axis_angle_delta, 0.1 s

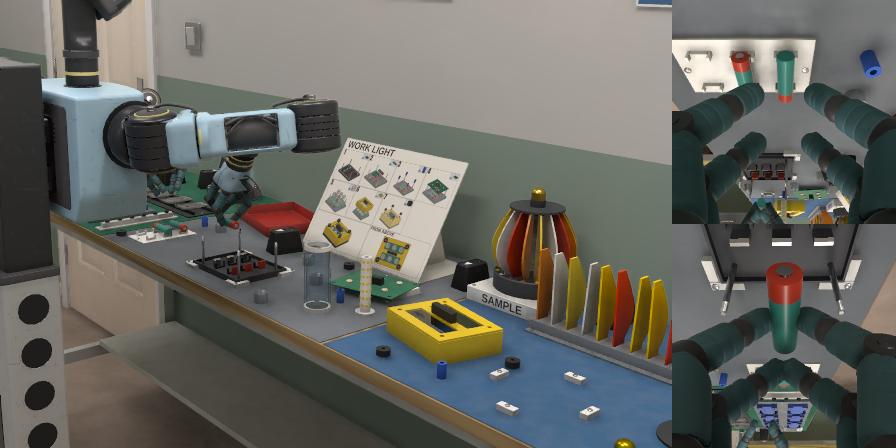R 373 15 114, 0 42 -91, -100 -1 0, 10, tips 18 -12 130, 19 14 131, -19 4 128, -19 -5 128. L 417 345 107, 0 -42 -91, 100 -1 0, 23, tips 19 20 131, 19 -20 131, -19 -20 131, -19 20 131. Base. Camera -657 -1570 604, 63 73 -26, 76 -64 2

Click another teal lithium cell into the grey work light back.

right position: 0.0 -0.1 0.0; rotation: -0.99 0.00 -0.15 0.1; gripper: 0.0; thumb: 0.0 3.0 -1.7; index: 0.0 -4.2 -3.4; middle: 0.0 -3.2 -2.6; ring: 0.0 3.2 -2.6
left position: 0.0 -0.1 0.0; gripper: 2.4; thumb: 0.0 0.0 -0.1; index: 0.0 0.0 0.0; middle: 0.0 0.0 0.0; ring: 0.0 0.0 0.0
base: 0.1 -3.5 -0.1
